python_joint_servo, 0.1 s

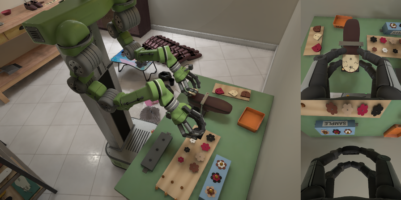R joints 2 -33 75 84 147 91 69, 586 -243 1019, 76 -13 -64, 17 98 0, 37, tips 18 -26 146, 18 27 146, -18 5 140, -18 -5 140. L joints -27 -56 91 78 13 -85 130, 505 39 972, 68 -12 -72, -18 -98 0, 24, tips 18 22 145, 18 -18 144, -18 -28 146, -18 28 146. Torso joints 685. Base. Camera 621 -666 1669, -34 60 -73, 92 37 -12
right.servo_j([0.041, -0.576, 1.311, 1.469, 2.567, 1.590, 1.213])
right.gripper.move(0.037)
right.move_thumb(0.018, -0.026, 0.146)
right.move_index(0.018, 0.027, 0.146)
right.move_middle(-0.018, 0.005, 0.140)
right.move_ring(-0.018, -0.005, 0.140)
left.servo_j([-0.467, -0.970, 1.596, 1.368, 0.222, -1.487, 2.278])
left.gripper.move(0.024)
left.move_thumb(0.018, 0.022, 0.145)
left.move_index(0.018, -0.018, 0.144)
left.move_middle(-0.018, -0.028, 0.146)
left.move_ring(-0.018, 0.028, 0.146)
torso.move(0.685)
base.move(0.000, 0.000, 0.000)

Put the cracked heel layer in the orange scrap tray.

right.gripper.move(0.022)
right.move_thumb(0.018, 0.003, 0.135)
right.move_index(0.018, -0.012, 0.128)
right.move_middle(-0.018, -0.009, 0.132)
right.move_ring(-0.018, 0.009, 0.132)
left.servo_j([-0.467, -0.970, 1.615, 1.370, 0.233, -1.512, 2.283])
left.gripper.move(0.035)
left.move_thumb(0.018, 0.026, 0.147)
left.move_index(0.018, -0.026, 0.147)
left.move_middle(-0.018, -0.025, 0.146)
left.move_ring(-0.018, 0.025, 0.146)
